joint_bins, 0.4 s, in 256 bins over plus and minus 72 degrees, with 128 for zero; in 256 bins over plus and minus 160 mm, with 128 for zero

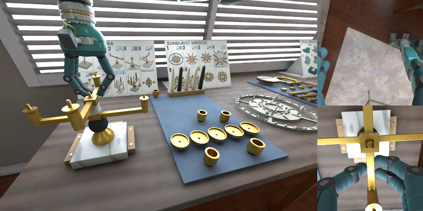R joints 89 41 -66 85 87 -89 -8, 512 -70 156, -3 7 -100, 35 94 5, 11, tips 0 -14 144, 12 15 146, -12 15 146. L joints 88 137 -54 120 -55 102 -77, 221 468 396, 0 0 -100, 0 -100 0, 126, tips 0 75 145, 12 -74 147, -12 -74 147. Torso joints 464. Base. Head -34 30. Camera 182 -50 277, 72 -48 -50, -56 -83 0

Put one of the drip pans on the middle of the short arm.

129 128 129 128 129 127 128 41 128 125 129 128 130 128 128 130 128 128 128 128 128 128 128 128 255 128 128 128 128 128 128 128 128 128 128 128 128 128 128 128
